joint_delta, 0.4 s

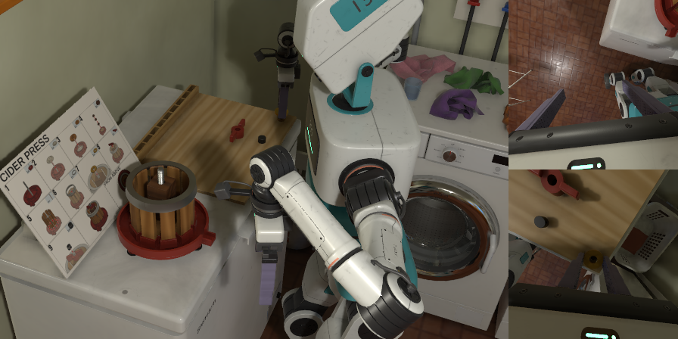R joints 97 133 -100 123 -97 89 -6, 150 -549 51, 0 0 -100, -6 -100 0, 42. L joints 153 82 -117 130 -60 112 -128, 270 340 259, 0 0 -100, 0 -100 0, 128. Torso joints 372. Base. Camera 377 1271 1243, -6 -78 -62, -100 5 5

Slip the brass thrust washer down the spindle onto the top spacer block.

R504436605573576593552490 L498502498503497498500500 T502 B500500500
